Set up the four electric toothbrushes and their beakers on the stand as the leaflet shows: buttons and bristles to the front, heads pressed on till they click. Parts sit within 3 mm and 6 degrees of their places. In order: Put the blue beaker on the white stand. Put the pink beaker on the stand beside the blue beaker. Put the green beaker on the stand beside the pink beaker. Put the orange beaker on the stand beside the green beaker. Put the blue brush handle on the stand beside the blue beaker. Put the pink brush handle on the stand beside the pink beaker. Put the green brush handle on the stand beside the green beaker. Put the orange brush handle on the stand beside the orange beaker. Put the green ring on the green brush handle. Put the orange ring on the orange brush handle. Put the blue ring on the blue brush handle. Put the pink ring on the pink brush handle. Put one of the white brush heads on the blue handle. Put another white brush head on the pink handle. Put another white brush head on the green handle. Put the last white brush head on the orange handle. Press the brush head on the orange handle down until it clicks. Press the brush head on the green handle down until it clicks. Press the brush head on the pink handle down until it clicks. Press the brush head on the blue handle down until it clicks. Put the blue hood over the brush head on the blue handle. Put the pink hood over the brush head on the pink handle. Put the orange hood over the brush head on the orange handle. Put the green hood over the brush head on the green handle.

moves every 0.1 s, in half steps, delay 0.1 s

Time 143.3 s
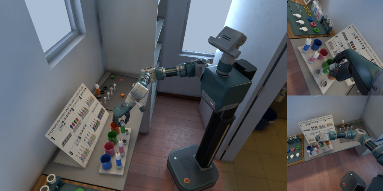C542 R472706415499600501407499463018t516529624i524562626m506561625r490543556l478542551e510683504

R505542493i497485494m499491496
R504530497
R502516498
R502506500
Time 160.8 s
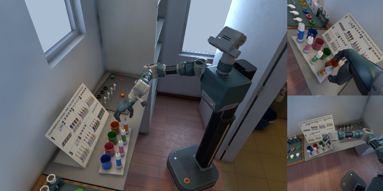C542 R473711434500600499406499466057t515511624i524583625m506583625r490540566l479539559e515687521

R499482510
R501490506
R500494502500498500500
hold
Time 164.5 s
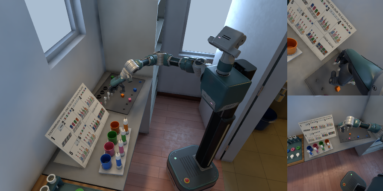C542 R455710489500600499400500492019t516523607i517570607m507544574r490540565l479539559e532679554

R468518607502520502500t500505498i501493498m500500497r500500497l501501498
R468518607502520500500t500501500i500501500m500501500r500499500l501500500
R468520605500520500500m500500501r500500501e521486521
R468520605500520500500l500500501
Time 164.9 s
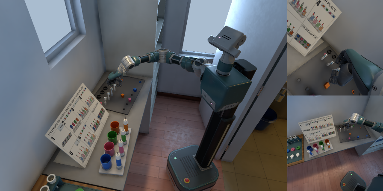C542 R448714511500600500400500506014t516526606i518566606m506544573r490540565l479539558e538678561

R470520605500520502500
R470524605500520502500
R469530603502518502500
R469536601502518500500
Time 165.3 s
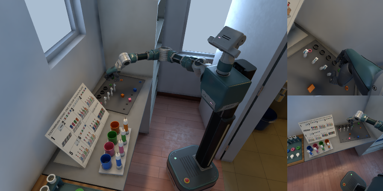C542 R441719533500600499402500520017t516524607i517570607m506543574r490540566l479539560e541676564

R470544595500516500500
R473552586500516502500
R481560569502514502500
R487564550502512502500
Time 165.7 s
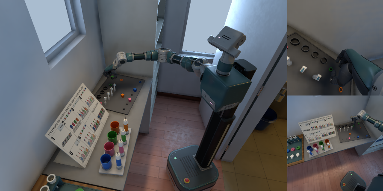C542 R434729553501600499405501531018t516524607i517570607m506543574r490540566l479539560e540679562

R494560529502510502500
R498552512500508502500
R500538502
R502526498500502500500
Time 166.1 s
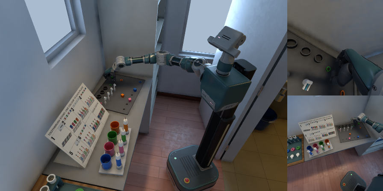C542 R432741560500600500407500538018t516524607i517570607m506543574r490540566l479539560e538683559

R504514497
R504506497
hold
hold
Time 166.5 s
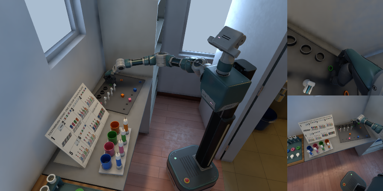C542 R431745560501600500408501539018t516524607i517570607m506543574r490540566l479539560e537685558

hold
R504508497500502500500
R504516497
R504524497
R502526500502500502500t501503500i500498501e493506491
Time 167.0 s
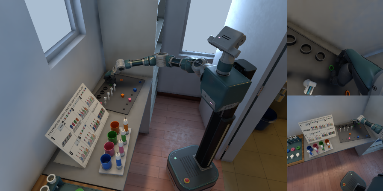C542 R432747560501600500408501539018t516524607i517570607m506543574r490540566l479539560e537685557

R502526498t501505500i500495501
R502520498
R504514499i501494500
R504504499i501494500
